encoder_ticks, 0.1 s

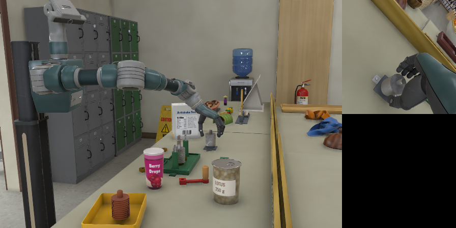R joints 93 12 -108 70 62 -59 72, 691 44 67, 1 -1 -100, 100 -1 1, 56, tips 15 12 124, 21 82 125, 4 83 126, -12 83 122, -27 82 110. Torso joints 601. Camera 632 -1359 414, -8 98 -18, 100 8 -2
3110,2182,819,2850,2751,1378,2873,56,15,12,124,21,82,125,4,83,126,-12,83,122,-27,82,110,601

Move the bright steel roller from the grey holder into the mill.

3105,2182,818,2847,2748,1381,2872,36,15,23,124,21,70,125,4,70,126,-12,71,122,-28,74,109,601
